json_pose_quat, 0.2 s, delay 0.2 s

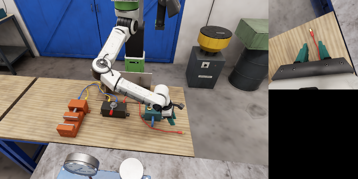R 727 318 120, 7 42 -90, 98 -19 -1, 36. Base. Camera 1309 155 900, -73 -9 -68, -11 99 -1
{"arm": {"position": [0.727, 0.318, 0.120], "rotation": [0.143, -0.754, -0.619, -0.166], "gripper": 0.036}, "base": [0.000, 0.000, 0.000]}

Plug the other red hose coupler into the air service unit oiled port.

{"arm": {"position": [0.732, 0.374, 0.069], "rotation": [0.210, -0.676, -0.676, -0.204]}}
